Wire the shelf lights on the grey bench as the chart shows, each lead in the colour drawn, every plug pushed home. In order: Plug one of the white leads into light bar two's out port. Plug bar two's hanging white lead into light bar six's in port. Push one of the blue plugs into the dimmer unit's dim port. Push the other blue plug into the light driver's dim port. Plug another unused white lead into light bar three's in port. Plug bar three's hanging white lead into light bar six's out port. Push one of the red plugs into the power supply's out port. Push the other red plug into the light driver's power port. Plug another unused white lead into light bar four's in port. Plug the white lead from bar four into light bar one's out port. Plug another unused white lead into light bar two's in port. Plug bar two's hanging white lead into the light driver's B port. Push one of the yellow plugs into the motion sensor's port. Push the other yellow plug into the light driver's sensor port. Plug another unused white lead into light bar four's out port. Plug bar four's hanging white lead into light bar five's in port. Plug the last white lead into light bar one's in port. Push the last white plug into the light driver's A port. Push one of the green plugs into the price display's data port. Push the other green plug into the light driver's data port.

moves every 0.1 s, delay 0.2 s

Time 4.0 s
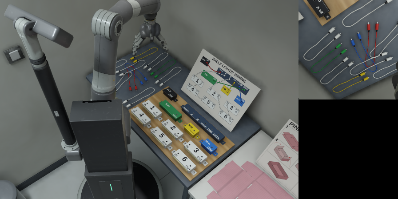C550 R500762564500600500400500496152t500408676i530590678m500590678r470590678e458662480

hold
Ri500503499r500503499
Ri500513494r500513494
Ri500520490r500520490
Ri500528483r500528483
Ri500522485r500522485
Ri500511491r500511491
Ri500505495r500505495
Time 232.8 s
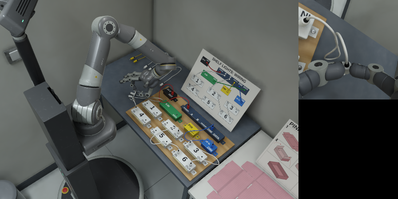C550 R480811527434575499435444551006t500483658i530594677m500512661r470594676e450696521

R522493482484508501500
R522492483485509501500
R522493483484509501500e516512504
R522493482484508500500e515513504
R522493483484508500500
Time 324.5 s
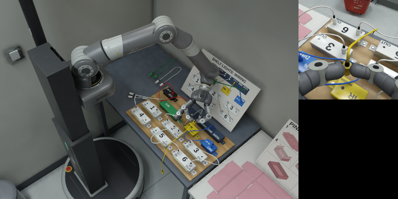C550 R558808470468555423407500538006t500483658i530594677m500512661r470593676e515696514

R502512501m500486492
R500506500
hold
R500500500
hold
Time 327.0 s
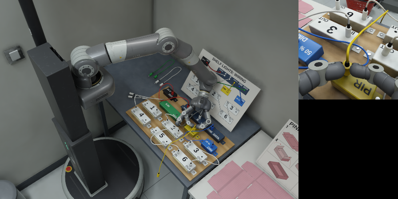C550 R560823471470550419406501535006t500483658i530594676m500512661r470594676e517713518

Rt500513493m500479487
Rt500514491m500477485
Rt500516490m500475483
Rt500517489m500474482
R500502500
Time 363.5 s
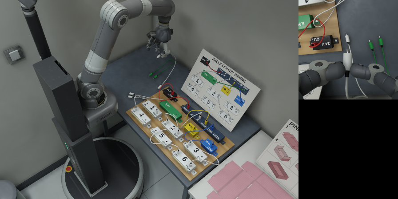C550 R515773571497598482458515589006t500483659i530594676m500513661r470594677e456672512

R502451497506509486500
R501452495506510486500
R502452494506511486500
R502454494506511487500
R502458492505512489500
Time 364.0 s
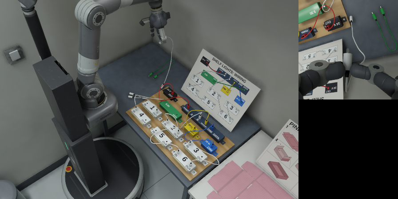C550 R517746568522597491481513597006t500483659i530594676m500513661r470594677e434665503

R502462489505513491500
R502468487504513493500
R502472485504514494500
R502475485503514495500
R502477484503515496500
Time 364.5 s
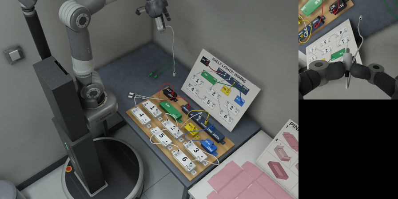C550 R518725562536593493508504600006t500483659i530594676m500513661r470594677e422664498

R502480481502516497500
R502485478501517499500
R502490477500518500500
R503494476499518501500
R503497476498519501500
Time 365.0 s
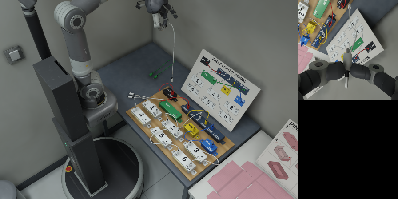C550 R519716551537592485539500592006t500483659i530594676m500513661r470594677e419665497

R502497476497519501500
R502497476497518501500
R502498475497518500500
R502498475496519499500
R502497476496518499500
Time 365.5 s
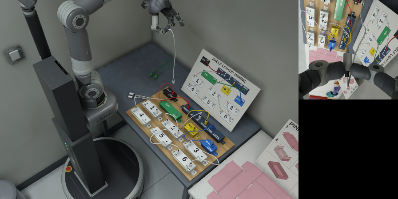C550 R519714536528591470569503573006t500483659i530594676m500513661r470594677e423664498

R502498475496518498500
R501498473496518498500
R499498472496518498500
R499498471497518497500
R498498468497518497500
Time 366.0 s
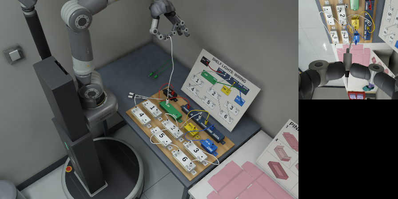C550 R519712521518588456590504544006t500483659i530594676m500513661r470594677e425665498

R496497465497518497500
R495498464498518497500
R493498462499517497500
R492498459500517497500
R490498456501517498500t500514491i500499501m500479487r500499500
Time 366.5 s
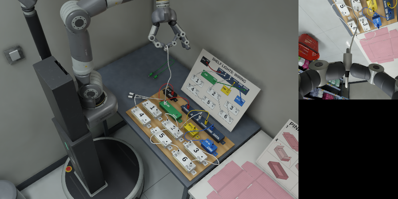C550 R517711502506586449599499510006t500483659i530594676m500513661r470594677e423664497

R489499454501518498500t500512492i500498501m500482489
R488499453501518498500t500509494m500487492r500498501
R486498451502517499500i500499500r500499500
R485499450502517499500t500511493i500501500m500484490r500501500e495500502
R485500449502518499500t500508495i500501500m500488493r500501500
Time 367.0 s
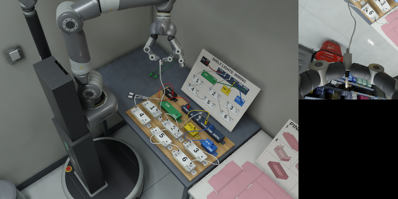C550 R509710476492587452597495476006t500483659i530593677m500513661r470592677e418665495

R485501451502518500500t500510494m500485492
R486504453502517500500t500509494m500486492
R486507455501518499500t500509495m500487493
R487510459501518498500m500486492r500500499
R488513463501517498500m500487492
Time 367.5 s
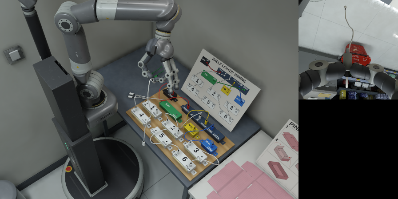C550 R501712449478590461583496444006t500483659i530594677m500513661r470594677e419664495

R489516467501517498500t500508495m500488493
R491520471500517497500r500501500
R492525476501518496500t500510494i500501499m500485491r500501500
R494528481501518496500t500511493m500483489
R495531484501517496500t500513492m500480488
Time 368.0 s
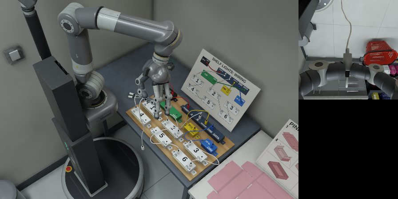C550 R494723432471592472559494419006t500483659i530594677m500513661r470594676e425664492

R496535488501517495500t500514491m500478486
R497537492501517494500t500516490m500476484
R498539496501517494500t500516489m500475483
R499541499502517494500
R500542502502517495500
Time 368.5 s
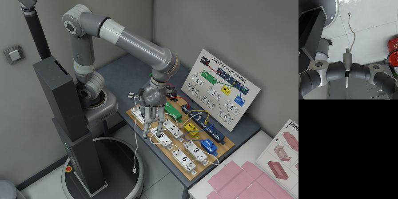C550 R492743426472595484527492404006t500484659i530595676m500513661r470594676e430665490

R500541505503518496500
R500540509504517497500
R500538513504517499500
R500535517504516501500
R500533520505515503500
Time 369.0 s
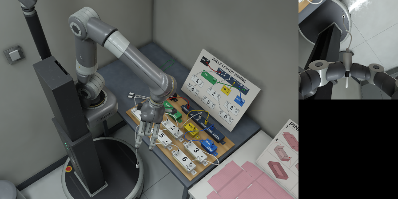C550 R492766430474596500493498400006t500484659i530595676m500513661r470594676e437666486

R500531523505515505500
R501528527505514507500
R501526532506513508500
R501524536507513509500
R501522538507512511500
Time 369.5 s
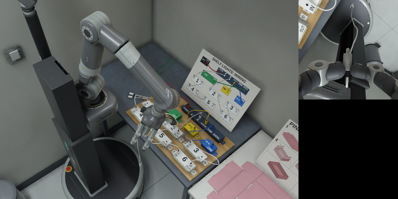C550 R493783445465592518465505406006t500484659i530595676m500513661r470594676e449668483

R501520541507511513500e526510493
R501519542507510514500
R500519542507509514500
R500516535505507511500
R500508517503503505500
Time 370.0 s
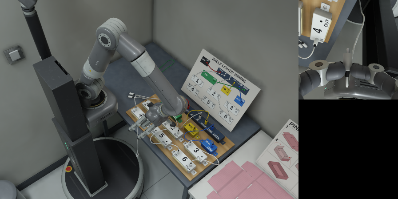C550 R493794468449577538445505417006t500484659i530595676m500513661r470594676e465675480

R499502503
Rt500515490i500499500m500476484
Rt500512492i500497501m500481488r500498501
R501500501500501500500t500509494i500496502m500487492r500496502
R500510509501502503500t500508495i500498501m500488493r500498501
